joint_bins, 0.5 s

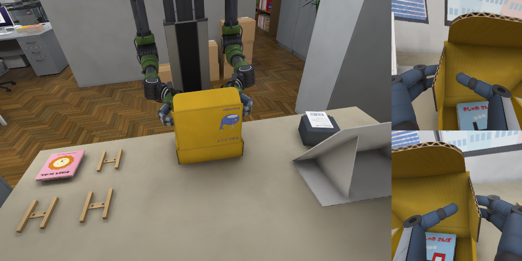R joints -5 -7 95 82 -44 12, 623 -90 188, 98 14 -17, 14 -99 -3, 24, tips 0 -7 129, 12 34 132, -12 34 131. L joints -4 -6 96 81 -46 13, 624 95 189, 97 -16 -18, -16 -99 2, 24, tips 0 7 130, 12 -34 131, -12 -34 131. Torso joints 685. Base. Camera 1224 -75 595, -79 4 -61, 12 99 -8

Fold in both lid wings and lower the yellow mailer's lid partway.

128 128 128 128 128 128 15 128 135 125 128 123 126 128 122 127 128 128 128 128 128 128 16 128 121 125 128 135 126 128 134 126 128 128 128 128
